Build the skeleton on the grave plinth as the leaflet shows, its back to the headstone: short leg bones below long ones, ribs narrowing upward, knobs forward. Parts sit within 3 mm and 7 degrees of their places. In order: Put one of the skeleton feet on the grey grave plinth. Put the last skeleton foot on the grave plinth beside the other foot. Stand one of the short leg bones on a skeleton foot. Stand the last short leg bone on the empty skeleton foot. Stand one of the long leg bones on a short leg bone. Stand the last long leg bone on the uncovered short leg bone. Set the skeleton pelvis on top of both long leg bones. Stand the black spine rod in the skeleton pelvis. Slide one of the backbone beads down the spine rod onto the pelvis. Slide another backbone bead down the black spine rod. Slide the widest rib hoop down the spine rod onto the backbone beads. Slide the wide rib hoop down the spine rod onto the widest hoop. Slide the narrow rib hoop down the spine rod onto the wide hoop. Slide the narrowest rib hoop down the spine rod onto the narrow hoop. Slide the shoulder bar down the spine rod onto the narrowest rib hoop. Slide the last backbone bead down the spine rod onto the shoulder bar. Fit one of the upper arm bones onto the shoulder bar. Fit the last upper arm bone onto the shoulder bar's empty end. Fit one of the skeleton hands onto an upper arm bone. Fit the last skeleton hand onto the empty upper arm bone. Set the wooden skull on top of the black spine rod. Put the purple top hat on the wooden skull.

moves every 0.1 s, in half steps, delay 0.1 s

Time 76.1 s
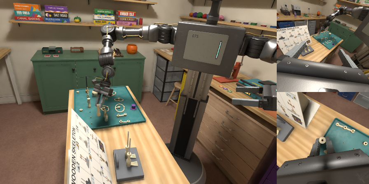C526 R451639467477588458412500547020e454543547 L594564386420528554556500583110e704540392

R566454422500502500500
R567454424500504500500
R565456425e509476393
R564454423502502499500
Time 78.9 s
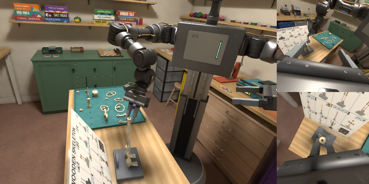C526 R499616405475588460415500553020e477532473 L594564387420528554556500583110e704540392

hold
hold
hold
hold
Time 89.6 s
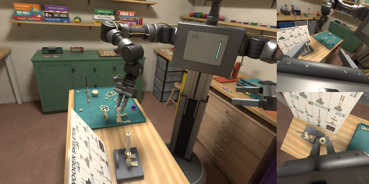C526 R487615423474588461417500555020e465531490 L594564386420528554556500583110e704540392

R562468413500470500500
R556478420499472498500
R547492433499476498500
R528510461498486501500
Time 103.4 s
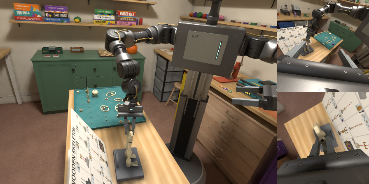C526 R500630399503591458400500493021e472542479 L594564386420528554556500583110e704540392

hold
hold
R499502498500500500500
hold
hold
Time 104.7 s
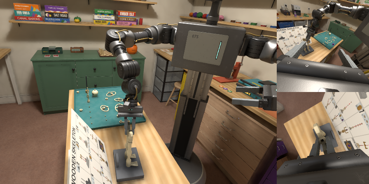C526 R500630399503591459400500493021e473542479 L594564386420528554556500583110e704540392

hold
hold
R499488507
R498470516498498501500
R491452535500500500500
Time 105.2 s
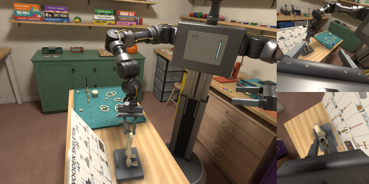C526 R500629400503591459400500493030e472541479 L594564386420528554556500583110e704540392

R482440557502506499500
R467452578504512500500
R452480592506516499493
R442502601506520499500
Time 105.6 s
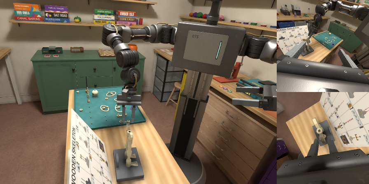C526 R497619410501591459400500497030e466535488 L594564386420527554556500583110e704540392

R441508601508522499500
R442506601508522499500e468492580
R442506601508522499500e472492585
R442506601508520499500e475496586
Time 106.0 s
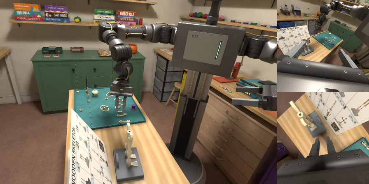C526 R485620431496593464401500512023e458534506 L594564386420528554556500583110e704540392

R443506602508520499500e479500590
R441506603508522499500e484498591
R442508601508522499500
R442506601508522499500
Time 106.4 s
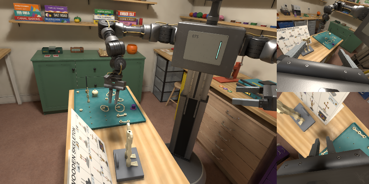C526 R473621452492595469404500527023e454533525 L594564386420527554556500583110e704540392

R444506600508520499500
R446506599505520498500
R445506602505522498500
R445506602507522497500
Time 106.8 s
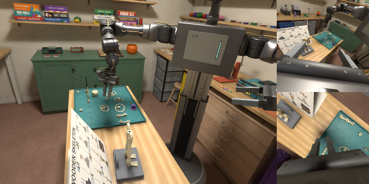C526 R461622473489596475409500541023e453535545 L594564386420527554556500583110e704540392

R442506601507522497500
R444506600507522497500
R444506600507522497500
R445506602507520497500
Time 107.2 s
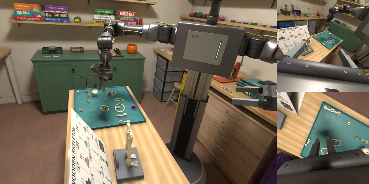C526 R449623493488598481417500555023e457536564 L594564386420528554556500583110e704540392

R445504602505520496500
R444504600505522496500
R442506601506522495500e528510551
R444506600506522495500e526514543
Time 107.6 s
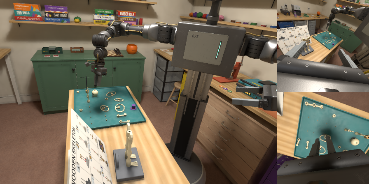C526 R438624515489599487426501567023e463537578 L594564386420527554556500583110e704540392

R444506600505522496500
R446504599505522496500
R448506603506520495500
R445506602505520496500
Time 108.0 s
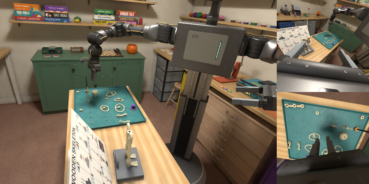C526 R426626535491599492437501578023e468539587 L594564386420528554556500583110e704540392

R445506597505522496500
R444504600505522496500
R445504597505522496500
R444506600505522496500
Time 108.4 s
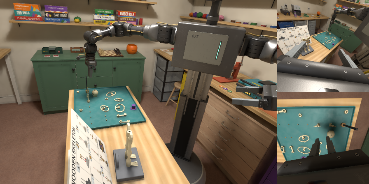C526 R415627556495600496450501586023e468539588 L594564386420528554556500583110e704540392

R447508596504520494500
R451514590504520494500
R455522575505516496500
R468526552504510498500
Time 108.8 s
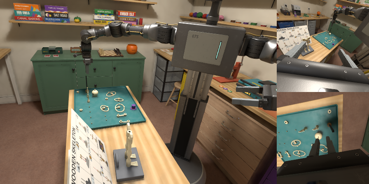C526 R404629576499600498463501593023e463538578 L594564386420528554556500583110e704540392

R483526525
R495522509503502501500
R499512503
R501504502
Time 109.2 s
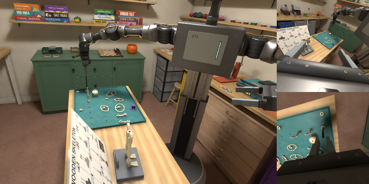C526 R400634583500600500468500595023e459542569 L594564386420528554556499583110e704540392

R500502500500500500500
hold
hold
R500500500
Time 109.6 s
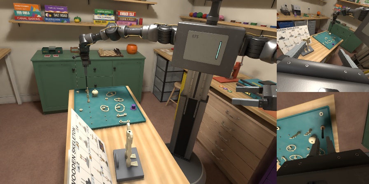C526 R400634584500600500468500595023e459542569 L594564386420528554556500583110e704540392

hold
hold
R500520500500504500500
R500542500500508500500
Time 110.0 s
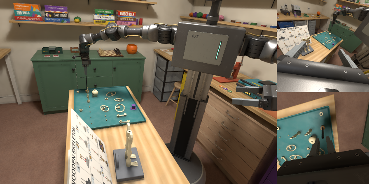C526 R400635584500600500468500595023e459542569 L594564386420528554556500583110e704540392

R500560500
R499566498
R500568500498500501500
R500562500
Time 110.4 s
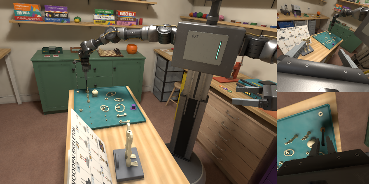C526 R400647583501600500471500596023e459547567 L594564386420528554556500583110e704540392

R501546502
R500530500
hold
R500504500
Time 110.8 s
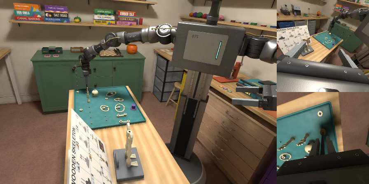C526 R400656584500600500472500596023e460556565 L594564386420528554556500583110e704540392

hold
R500500500500500500478
hold
hold
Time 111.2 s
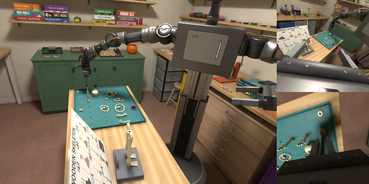C526 R400656584500600499472501596021e460556565 L594564386420528554556500583110e704540392

hold
hold
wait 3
R500480500
R500458500
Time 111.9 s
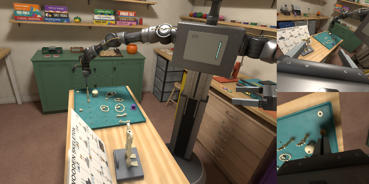C526 R400656584500600499472501596007e460557565 L594564386420528554556500583110e704540392

R500434500
R501424497
R513440485
R527464463
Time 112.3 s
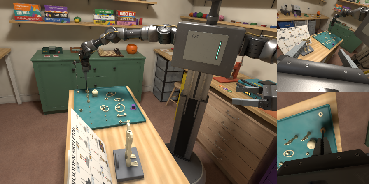C526 R399645583499600499472500596007e459546568 L594564386420528554556500583110e704540392

R544486436
R556496415
R563498401
R565498401
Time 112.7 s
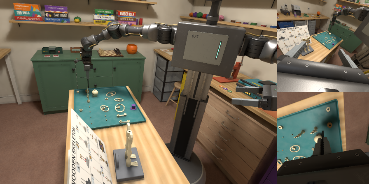C526 R407640572500600500472500596007e462539577 L594564386420528554556500583110e704540392

R563500401499502498500
R562502400
R560502400
R562498400
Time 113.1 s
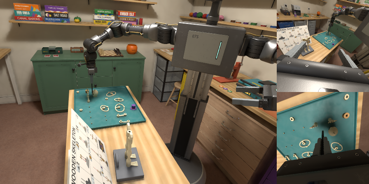C526 R421640551500600500472500596007e464538580 L594564386420528554556500583110e704540392

R562494400
R560490400500502500500
R557486402
R553482399
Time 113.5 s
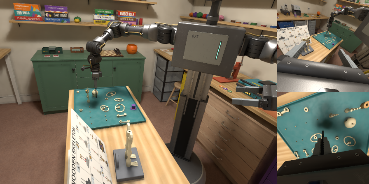C526 R433639531500600500473500596007e461538575 L594564386420528554556500583110e704540392

R551476400
R551470398499502498500
R545464401
R542458400
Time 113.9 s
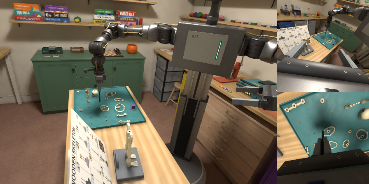C526 R444634510500600500474500596007e457539563 L594564386420528554556500583110e704540392

R543454401500502500500e482488416
R544454403e484482411
R546456402e490472406 Le500502500
R549460405e497460401 Le500502500
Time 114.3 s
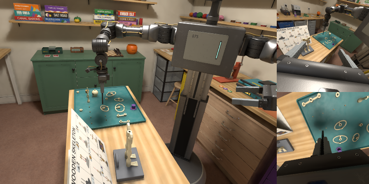C526 R453625489500600499475501597007e454537547 L594564386420528554556500583110e704540392

R551458404e504446397
R553458404499502498500e511440394
R553458404e518444395
R554460405e525454399
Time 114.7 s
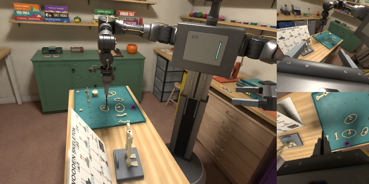C526 R463616469500600499476501597007e454527525 L594564386420528554556499583110e704540392

R555462407500500500500e532458400
R555460407e539456401
R556460405e544460403
R557462404500502500500
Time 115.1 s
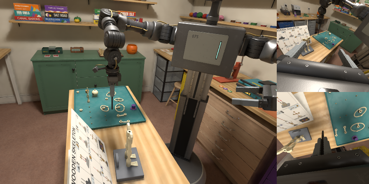C526 R475608450500600500476500597007e460517505 L594564386420528554556500583110e704540392

R556462406
R557462408
R556462406e568464417
R556464406e577464417
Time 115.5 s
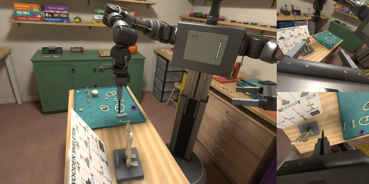C526 R486600430500600500477500597007e471512486 L594564386420528554556500583110e704540392

R556464406e580474420
R557474408498502501500e580492424
R548500421e571508433
R535528442
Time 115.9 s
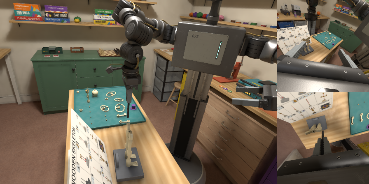C526 R498593410500600500477500597007e487507469 L594564386420528554556500583110e704540392

R518536468
R505530487
R499518498
R499508503
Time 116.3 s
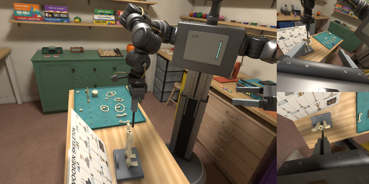C526 R503599402500600500478500597007e495511461 L594564386420527554556500583110e704540392

R501504502
hold
hold
hold
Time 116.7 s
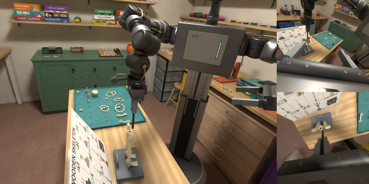C526 R503600402500600499478501597007e495512461 L594564386420528554556500583110e704540392

hold
hold
hold
R489502490
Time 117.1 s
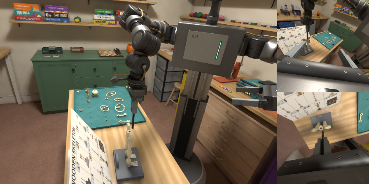C526 R503600402500600499478501597007e495512461 L594564386420528554556500583110e704540392

R479506483502500499500
R482514484
R490518493
R497518499
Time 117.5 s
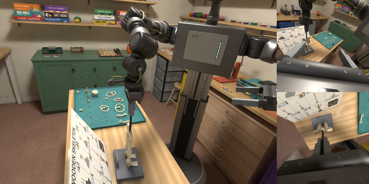C526 R500602399500600500478500597007e497514459 L594564386420528554556500583110e704540392

R499512503
R501508502
hold
hold
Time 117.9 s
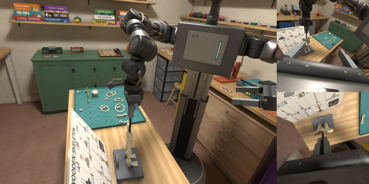C526 R500605399500600500478500597007e496516459 L594564386420528554556500583110e704540392

hold
hold
hold
R500508500
R500516500
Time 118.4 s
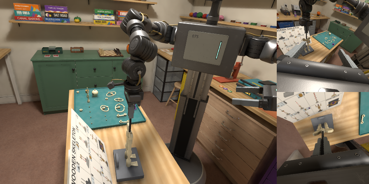C526 R500605399500600500478500597007e497516458 L594564386420528554556500583110e704540392

R500516500
R500512500
hold
hold
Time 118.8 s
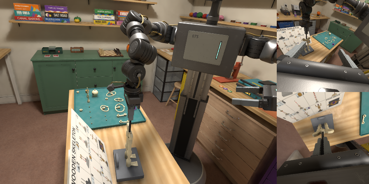C526 R500608399500600500478500597007e497518458 L594564386420528554556500583110e704540392

hold
R499500503500500500510
R498500501500500500508
R500500500
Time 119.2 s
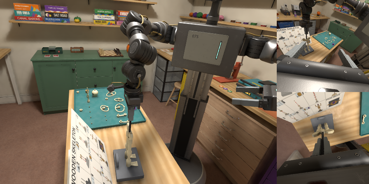C526 R500608399500600500478500597016e497518458 L594564386420528554556500583110e704540392

hold
R501496502
R500476500
R500450500
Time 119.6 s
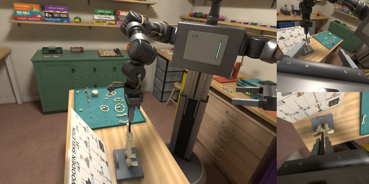C526 R500607399500600500478500597015e497518458 L594564386420528554556500583110e704540392

R500418500
R499396503
R495388509
R485398520499502503500e508420527
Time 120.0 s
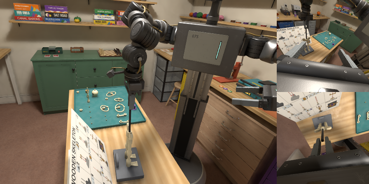C526 R500590399500600500478500597015e498509460 L594564386420527554556500583110e704540392

R462444543501506506500e478438547
R441496568500508509500
R431540580500508509500
R431556580498508510520
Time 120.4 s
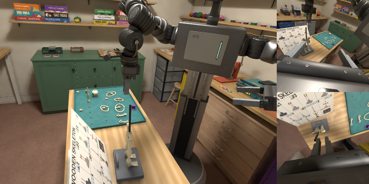C526 R492582410495600499482500598015e492498469 L595564386420527554556500583110e704540392

R434564578498508510500
R437562575500508509500
R440560576500510509500e446526555
R438560576500510509500e450526555
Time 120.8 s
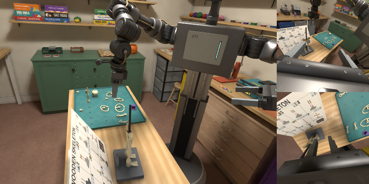C526 R478595426489599499488500599035e477503482 L594564386420528554556500583110e704540392

R436562577500508509500e453530556
R434564578500508509500e455538556
R436564577500508511500e453550561
R436562577500510511500e455554562
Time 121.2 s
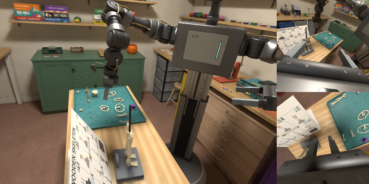C526 R464608441482598499494500600035e467509493 L594564386420528554556500583110e704540392

R436562577500510511500e461554564
R438560576498508510500e464558567
R437562579500508509500e468562569
R436560577500508511500e474558569
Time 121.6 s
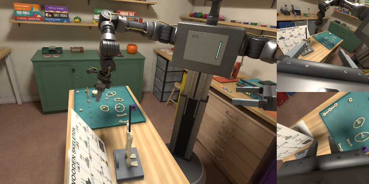C526 R451620457475597500500500600035e459521506 L594564386420527554556500583110e704540392

R436562577500508511500
R438562576500508511500e483554565
R438560576500510511500
R438560576500510509500
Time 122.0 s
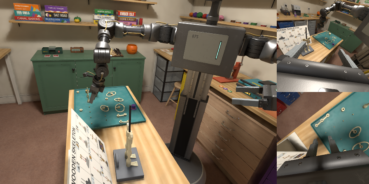C526 R438633473468595503506499600035e454533520 L594564386420528554556500583110e704540392

R436560577500508509500e496542559
R436560577500508511500
R435562580500508511500
R438560576500508511500
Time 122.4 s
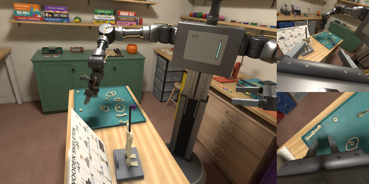C526 R425646489462592505513500599035e453541532 L594564386420528554556500583110e704540392

R438560576500508511500
R440562576500508511500e504538524
R448562565501506508500e506542513
R460560549501506506500
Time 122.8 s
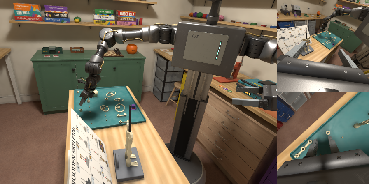C526 R412659505456589509519500598035e454548538 L594564386420528554556500583110e704540392

R477548528
R493534510
R500518500
R500510500
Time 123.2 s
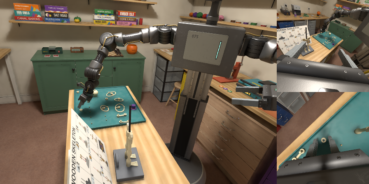C526 R408668510455589510521500598035e455555537 L594564386420528554556500583110e704540392

hold
hold
hold
R502520499500502500500
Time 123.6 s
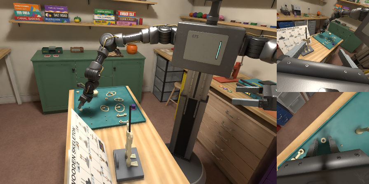C526 R408669511455589510521500598035e455556536 L594564386420528554556500583110e704540392

R502538499499504503500
R502540499
R501528502500502500500
R500516500
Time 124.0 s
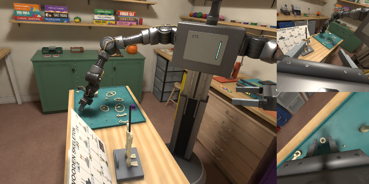C526 R408676511454588510523500597035e457561533 L594564386420528554556500583110e704540392

hold
hold
R502498499500500500475
hold
hold
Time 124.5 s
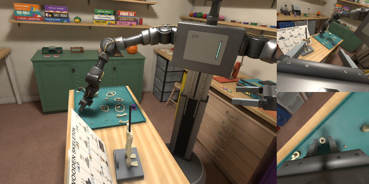C526 R408677511454588511523500597035e457562532 L594564386420528554556500583110e704540392

hold
hold
hold
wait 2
R500478500
